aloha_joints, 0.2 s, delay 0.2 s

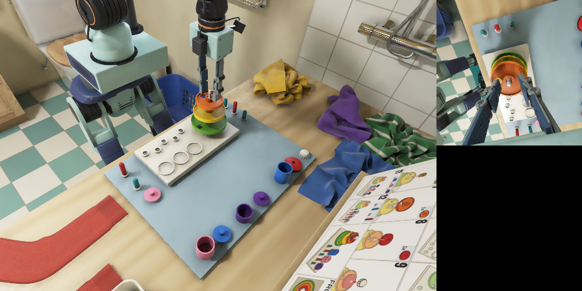R joints -8 9 8 124 -1 47 104, 386 96 175, 0 1 -100, 100 4 0, 40. Torso joints 365. Base. Camera 839 -351 634, -46 50 -74, 70 71 4
[-0.134, 0.157, 0.135, 2.169, -0.021, 0.816, 1.815, 0.29, 0.365, 0.000, 0.000, 0.000]

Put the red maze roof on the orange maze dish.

[-0.129, 0.163, 0.143, 2.082, -0.021, 0.903, 1.738, 0.49, 0.365, 0.000, 0.000, 0.000]
